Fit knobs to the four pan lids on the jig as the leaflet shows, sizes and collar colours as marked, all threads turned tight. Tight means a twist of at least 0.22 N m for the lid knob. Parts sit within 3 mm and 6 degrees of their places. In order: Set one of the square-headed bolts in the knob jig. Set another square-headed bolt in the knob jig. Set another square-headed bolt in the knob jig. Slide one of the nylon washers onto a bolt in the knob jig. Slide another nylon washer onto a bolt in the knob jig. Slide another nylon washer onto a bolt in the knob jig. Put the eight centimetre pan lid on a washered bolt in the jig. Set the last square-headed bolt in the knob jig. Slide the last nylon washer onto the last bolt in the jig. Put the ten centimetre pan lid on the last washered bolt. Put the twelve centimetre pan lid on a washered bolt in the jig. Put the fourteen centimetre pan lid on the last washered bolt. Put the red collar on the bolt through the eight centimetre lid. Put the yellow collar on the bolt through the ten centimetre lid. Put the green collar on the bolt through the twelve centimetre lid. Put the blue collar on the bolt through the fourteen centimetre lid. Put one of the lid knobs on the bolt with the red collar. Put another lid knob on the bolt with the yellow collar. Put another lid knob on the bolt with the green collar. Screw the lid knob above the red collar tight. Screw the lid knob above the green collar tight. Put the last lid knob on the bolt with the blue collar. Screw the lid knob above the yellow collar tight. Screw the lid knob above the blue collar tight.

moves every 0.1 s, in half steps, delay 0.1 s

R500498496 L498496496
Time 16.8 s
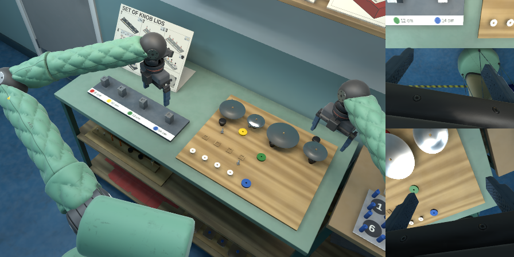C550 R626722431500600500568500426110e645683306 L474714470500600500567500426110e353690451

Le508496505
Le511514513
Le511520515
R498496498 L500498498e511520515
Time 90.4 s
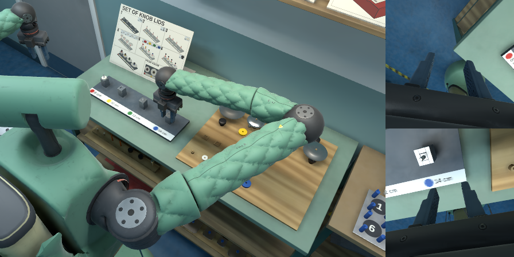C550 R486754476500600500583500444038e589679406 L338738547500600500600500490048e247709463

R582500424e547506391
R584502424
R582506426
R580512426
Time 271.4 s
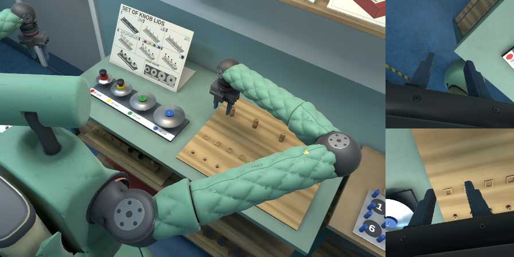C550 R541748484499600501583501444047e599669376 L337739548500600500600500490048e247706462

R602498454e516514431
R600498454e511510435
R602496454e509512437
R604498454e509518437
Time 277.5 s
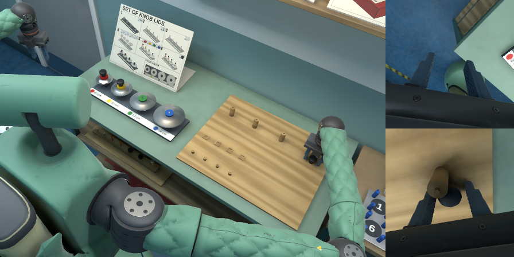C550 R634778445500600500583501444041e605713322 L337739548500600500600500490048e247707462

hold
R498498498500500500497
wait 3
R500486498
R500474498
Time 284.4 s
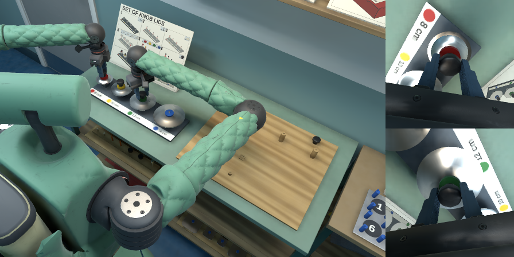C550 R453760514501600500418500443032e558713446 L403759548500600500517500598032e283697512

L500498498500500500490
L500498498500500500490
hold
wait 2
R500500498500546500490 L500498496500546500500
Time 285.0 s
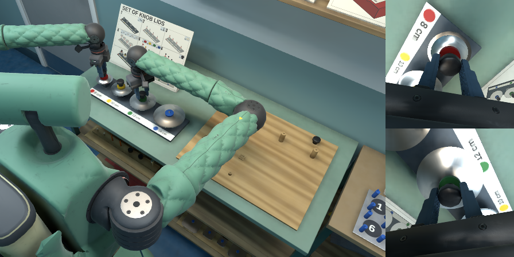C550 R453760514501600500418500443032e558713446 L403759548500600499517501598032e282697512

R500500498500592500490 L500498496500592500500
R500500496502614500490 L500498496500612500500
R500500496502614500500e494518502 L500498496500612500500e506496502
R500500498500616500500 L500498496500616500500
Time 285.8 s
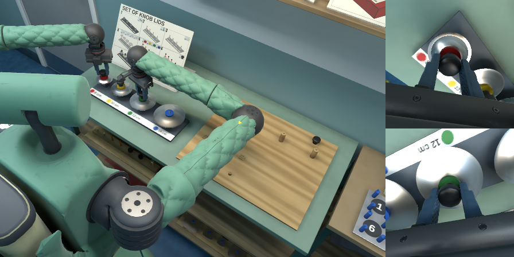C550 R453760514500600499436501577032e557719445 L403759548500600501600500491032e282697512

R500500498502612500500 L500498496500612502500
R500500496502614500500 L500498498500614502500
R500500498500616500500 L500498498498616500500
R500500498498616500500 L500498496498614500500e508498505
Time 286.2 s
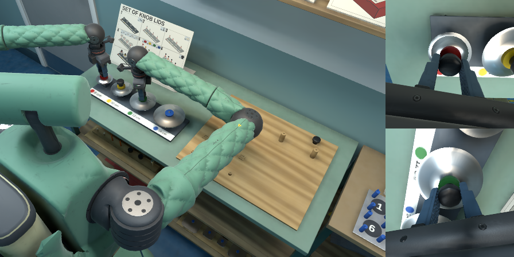C550 R453760514500600500513500599032e557722445 L403759548500600500561500421032e282697512

R500500498500616500500 L500498496500614500500
R500500496500616500500 L500498496502614500500
R500500496500614500500 L500498496500614500500
R500500496500614500500e490524501 L500498496500614502500
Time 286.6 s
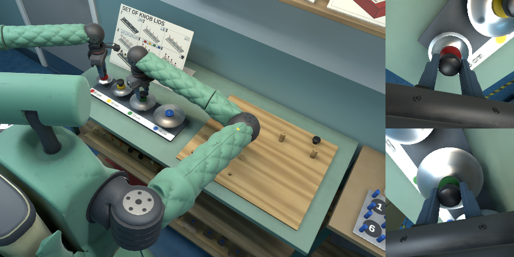C550 R453760515500600500583500556032e555728445 L403759548501600500481500402032e282697512

R500500496500612500500 L500498496500612502500
R500500496500616500500 L500498496500614500500e508498505
R500500496500614500500 L500500496500612500500
R500500496500614500500 L500500496500614500500
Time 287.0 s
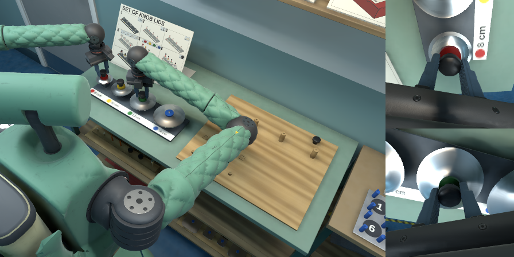C550 R453760515500600500597500476032e554733444 L403759548500600500415500448032e282697512

R500500496500612502500 L500500496500612500500e508500505
R500500496500614502500 L500500496500612500500
R500500496500614500500 L500500496500612500500
R500500496498614500500 L500500496500614500500
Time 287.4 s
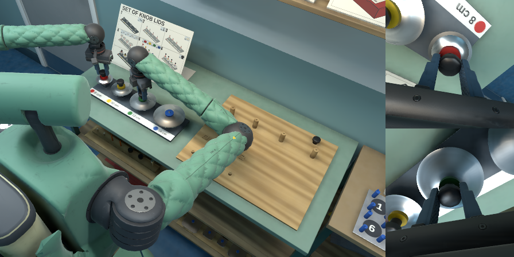C550 R453761515500600501547501412032e551740444 L403759548500600500404500528032e282697512

R500500496500606500510e478536500 L500500496500606502510e507498507
R500500496500568500500 L500500496500568502500
R500500496500524500500
hold
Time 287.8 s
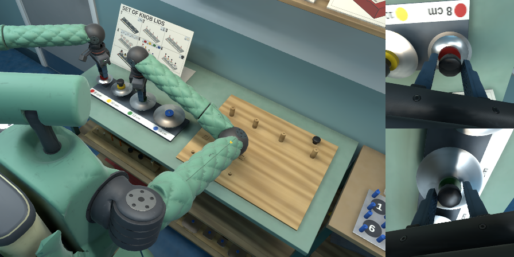C550 R453761514500600500488500401042e548747443 L403760548500600500438500578042e282697512

R500496498500492500500 L500496498500492500500
R500496498500454500500 L500494498500454500500
R500496498500412500500 L500496498500412500500
R500496496500390500500 L500496498500390500500
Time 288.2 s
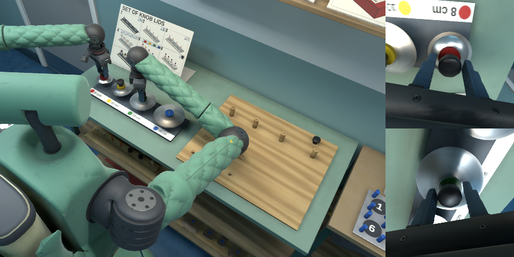C550 R453761515501600500510500401042e548746443 L403760548500600500422500562042e282697512

R500498496500388502500e514462505 L500496496500388500500e506498504
R500498498500386500500 L500496496500386500500
R500496498500386500500 L502496498502386500500
R500496498500384500500 L500498498500384500500
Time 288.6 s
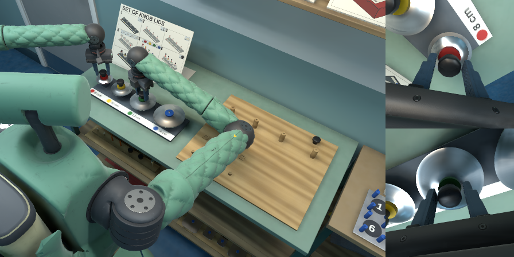C550 R453761515500600500581500441042e552738444 L403760548500600500401500483042e282697512

R500496498500388500500 L500496498500388500500e508498505
R500496496500386500500 L500496498500386500500
R500496496500388500500 L502496496500388500500
R502498498500388500500 L500498496500388500500
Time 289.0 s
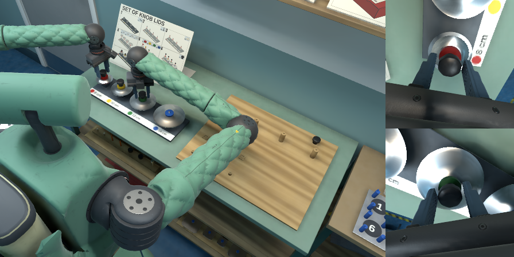C550 R453761514500600500598500520042e554732444 L403760548500600500446500416042e282697512

R500498498500386500500 L500496498500386500500e508496505
R500496496500386500500 L500496498500386500500
R500496496500386500500 L500496498500386500500
R500498498500386500500e500478506 L500498496500386500500
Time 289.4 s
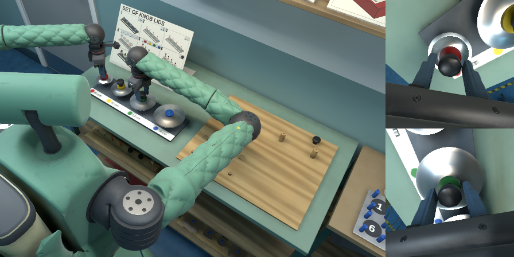C550 R453761514500600500550500587042e556726445 L403760548500600500527500404042e282697512

R500496498500388500500 L500496496500388500500
R500496498500388500500 L500496496500388500500
R500498496500388500500 L500496498500388500500e509498507
R500496498500388500500 L500496498500388500500
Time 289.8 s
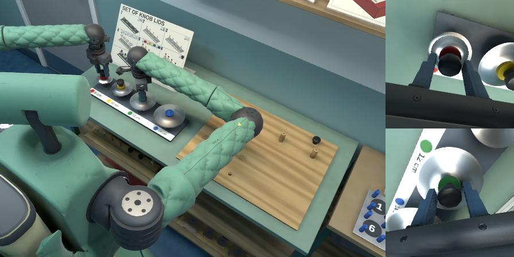C550 R453761514500600500470500595042e557721445 L403760548500600500589500454042e282698512

R500496498500386500500 L500496498500386500500
R500498496500386500500 L500498496500386500500
R500496496500386500500 L502496496500386500500e510498505
R500496498500386500500 L502496496500386500500
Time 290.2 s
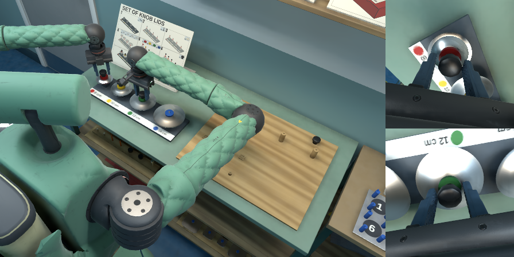C550 R453761514500600500409501541042e557717445 L403760548500600500593500536042e282698512

R500496498500386500500 L500496498500386500500
R500498498500388502500e496486506 L498498498500388500500
R500498496500394502500 L500496498500394500500
R500496496502436500500 L500496496500434500500
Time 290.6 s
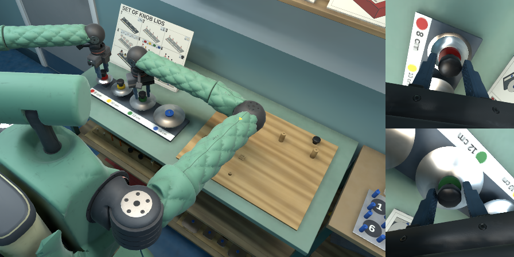C550 R453761515500600499408500460042e558714446 L403760548500600500536500593042e282698512

R500496498502476500500
R500496498500496500500
R500496498500500500460 L502496498502500500460
R500498496500500500460 L502496498502500500460
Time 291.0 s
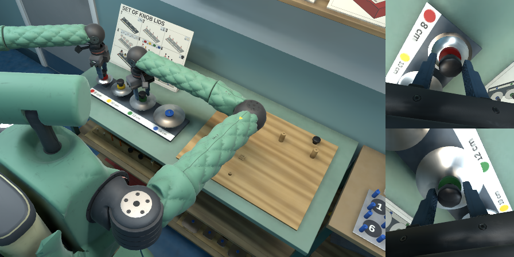C550 R453761515500600500418500443042e558713446 L403760548500600499517501599042e282698512

R502498496500500500460 L500496498500500500460
R502498496500500500466 L500496498500500500490e508494505
L500496498500500500490
L500496498500500500490
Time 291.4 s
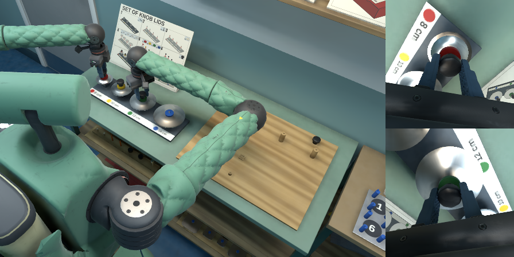C550 R453761514500600500418500443032e558713445 L403760548500600500517500599032e282697512

hold
hold
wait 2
R500498498500548500500 L500496496502548500500
R500498498500594500500 L500496496502594500500
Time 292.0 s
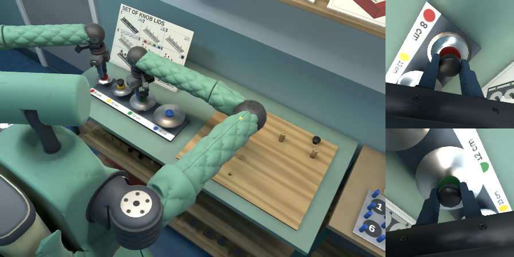C550 R453761514500600500416500446032e558713445 L403760548500600499520500598032e282697512

R502498498500612500500 L500496498500612500500
R502498496500612500500e494516504 L500496498500612500500e509498507
R502498496500612498500 L500496496500612500500
R500498496500612498500 L500496496500612500500
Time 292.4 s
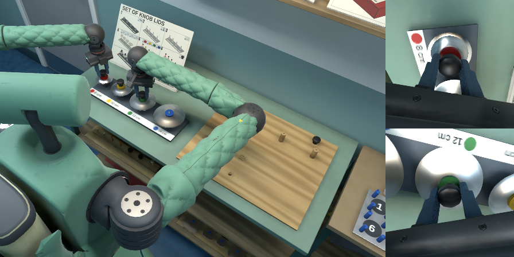C550 R453761515499600500403499524032e558716445 L403760548500600500585500552032e282697512

R500498496500614500500 L500496498500614500500
R500498496500614500500 L500496496500614500500e511500507
R500498496498614500500 L500496496502614500500
R500498496498614500500 L500496496502614500500
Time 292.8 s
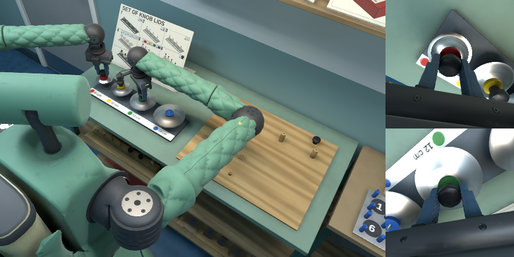C550 R453761515500600500453500588032e557720445 L403760548500600500596500471032e282697512

R500498496500614500500e492516503 L500496496500614502500e510498505
R500498496500612500500 L502496496500612502500
R500498496498614500500 L502496496500614500500
R500498496498614500500 L500496496498614500500
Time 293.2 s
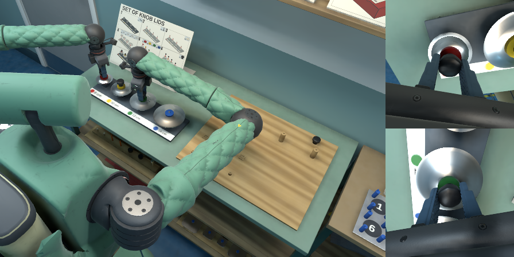C550 R453761515500600500534500594032e557723445 L403760548500600501543501410032e282697512

R500498496500614500500 L500496496498614500500e508496505
R500498496500616500500 L500496496500616500500
R500498496500614502500 L500496496500614500500
R500498496500612500500 L500498496500612500500
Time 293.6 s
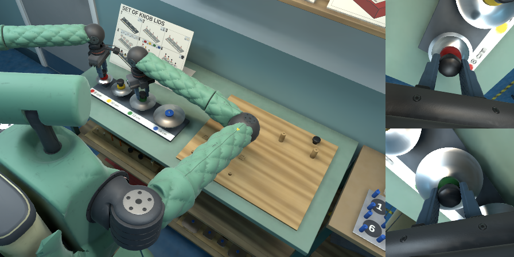C550 R453761515500600500593500537032e555728445 L403760548500600500462501408032e282697512

R500498496500614500500 L500498496500614502500
R500498498500612500500e484530503 L500498496500612502500e509498509
R500498498500612502500 L500496496500612500500
R500498498500614500500 L500496496500614500500
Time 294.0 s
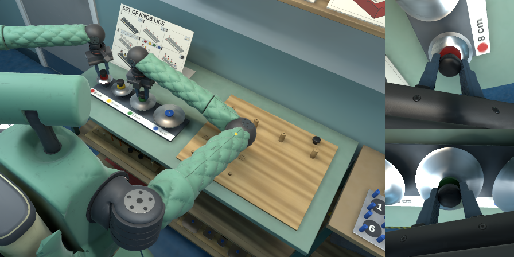C550 R453761514500600500590500457032e553735444 L403760548500600500406500466032e282697512

R500498498502616500500e482534501 L500496496500616500500
R500498498502614500500 L500496496500614502500
R500498498502612500500 L500496496500612500500
R500498498500606500510e486526501 L500496496500606500510e507496507
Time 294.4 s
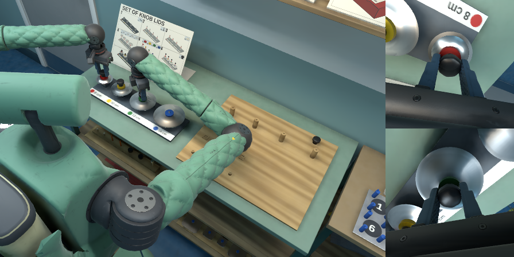C550 R453761514500600500528500404032e550742444 L403760548500600500412500548032e282697512

R500498498500568500500e486520503 L500496496498568500500
L500496498
L500498498500504500500
R500496496502492500500 L500498498502492500500
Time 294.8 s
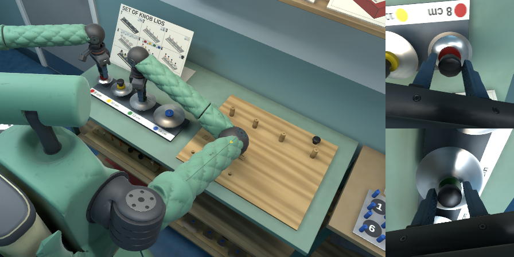C550 R453761515500600500488500401042e548747443 L403760548500600499438501578042e282697512

R500496496500454500500 L500496496500452500500
R500496498500412500500 L500496496500412500500
R500496498500392500500 L500496498500392500500
R500496496500386500500 L500496498500388500500e506498504
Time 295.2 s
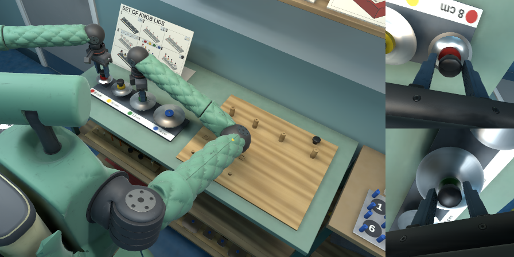C550 R453761515500600500530500405042e550744444 L403760548500600500411500545042e282697512

R500496498500386500500 L500496498500386500500
R500496498502386500500 L500496498500386500500
R500498496500386502500 L500498496500386500500
R500496496500388500500e508468505 L500496496500388500500e509498507
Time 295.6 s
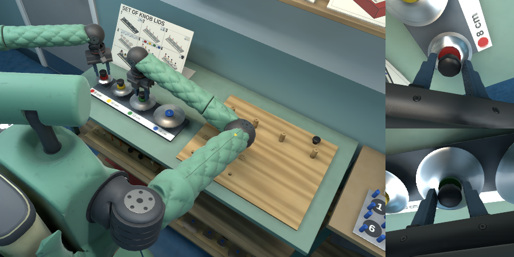C550 R453761514500600500591500459042e553736444 L403760548501600500407501464042e282697512

R500496498500386500500 L500496498500384500500
R500496498500388500500 L502496498500388500500
R500498498500386500500 L500498496500386500500
R500496498500388500500 L500496498500388500500
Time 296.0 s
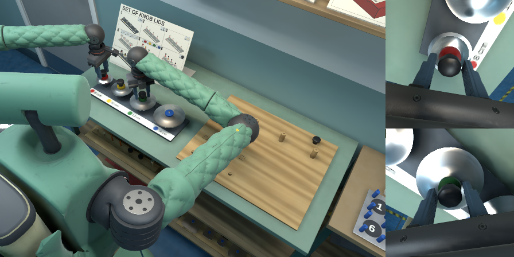C550 R453761514500600500592500540042e555730445 L403760548500600500465500407042e282697512

R500496496500386500500e498488506 L500496498500386500500e507496507
R500498496500386500500e504474504 L500496496498386500500
R500498496500388500500 L500496496500388500500
R502494498500388500500 L500496498500388500500
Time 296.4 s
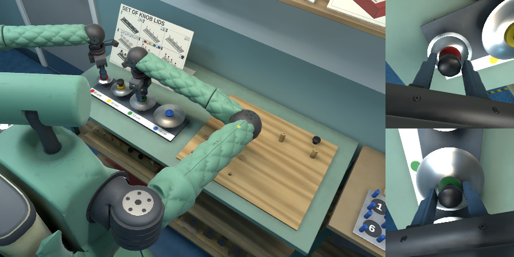C550 R453761514500600500532500595042e556725445 L403760548500600500545500411042e282697512

R500498498500386500500 L500496498500386500500
R500496498500388500500 L500496498500388500500
R500496498500384500500 L500498496500384500500e508498505
R500496498500384500500 L500496496500384500500
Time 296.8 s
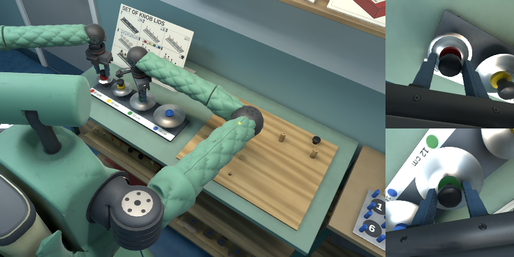C550 R453761514500600500451501587042e557720445 L403760548500600500596500474042e282698512

R500498496500386502500 L500496498500386500500
R500496496500388502500e498488504 L500498498500388500500
R500496498500386500500 L502496498500386500500
R500496498502388500500 L502496496500388500500e506496504
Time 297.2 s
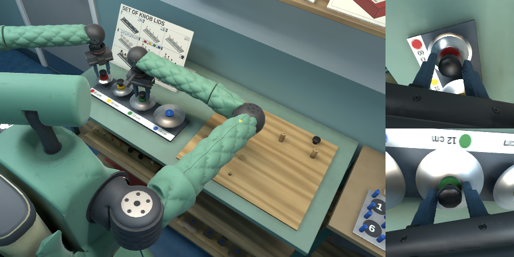C550 R453761514500600499402500522042e558716445 L403760548500600500584500554042e282698512

R500498496500386500500 L500496496500386500500
R502496496500394500500 L500496498502394500500
R500496498500434500500 L500496498500434500500
L500496496500474500500
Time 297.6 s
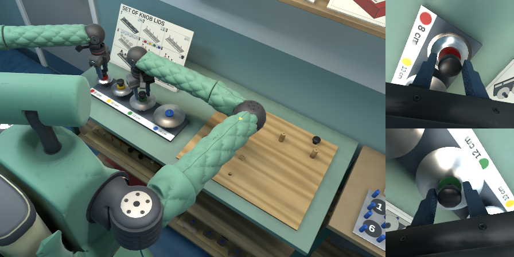C550 R453761514501600500415500447042e558713446 L403760548500600500521500598042e282697512

hold
R500498496500500500460 L500498498500500500460
R500498496500500500460 L500496498500500500460
R500496498500500500460 L500496498500502500460
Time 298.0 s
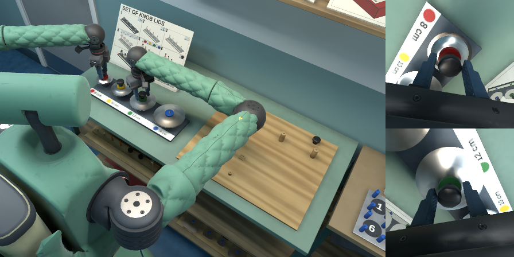C550 R453761514501600500418500443042e558713446 L403760548500600499516501599035e282697512

R500496498502500500462 L500496496500502500490
L500496496500500500490
L500496496502500500490
hold
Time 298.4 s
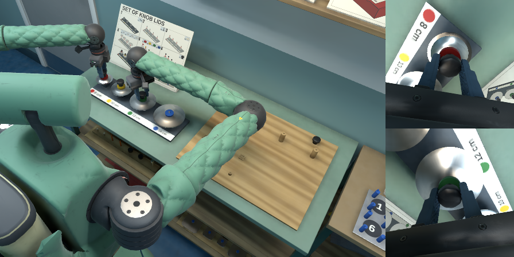C550 R453761514501600500418501443032e558713446 L403760548500600500517500599032e282698512

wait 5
R502496496
hold
hold
R500496498500546500500e496502504 L500496496500546500500
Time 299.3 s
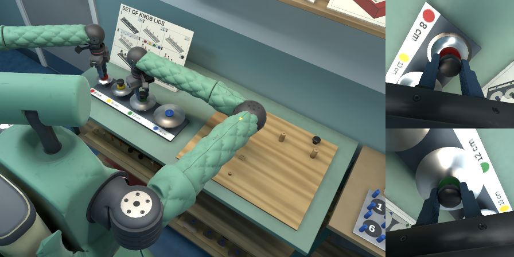C550 R453761514500600500418500443032e558713445 L403760548500600500517500599032e282698512

R500496498500594500500 L500496498500592500500
R500496496500612500500 L500496498500612502500
R502496496500614500500 L500496496500614502500e511496507
R502496496500614500500 L500496496500614500500
